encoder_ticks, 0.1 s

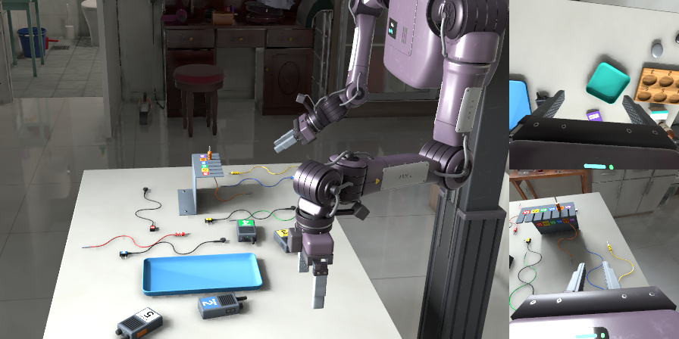R joints -25 76 -56 102 48 -20 -110, 315 -438 132, 77 -16 -62, -16 -99 6, 32. L joints 1 2 27 99 7 -101 -34, 412 413 191, 0 0 -100, 0 100 0, 110. Torso joints 931. Base. Camera 682 1420 871, -14 -91 -40, -99 14 2
1759,2907,1408,3204,2597,1818,795,32,2064,2073,2352,3170,2130,899,1663,110,931,0,0,2048

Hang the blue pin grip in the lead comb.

1742,2967,1389,3155,2471,1915,895,32,2063,2073,2352,3171,2130,899,1662,110,931,0,0,2048
